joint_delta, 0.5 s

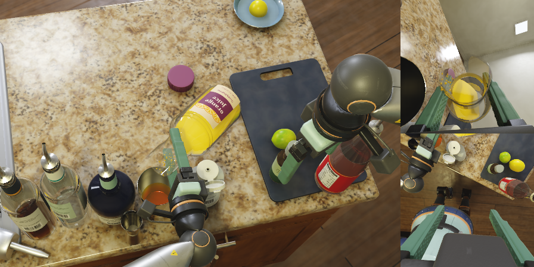R joints 163 21 -121 79 -27 109 -131, 323 -130 417, 0 0 -100, 0 -100 0, 80. L joints 99 23 -105 117 11 -69 -4, 541 -29 195, 91 -36 -21, 11 -30 95, 54. Torso joints 359. Camera 195 225 1132, 32 -30 -90, -56 -82 8

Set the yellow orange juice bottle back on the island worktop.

R501500500501500500501500 L573482495432665542369490
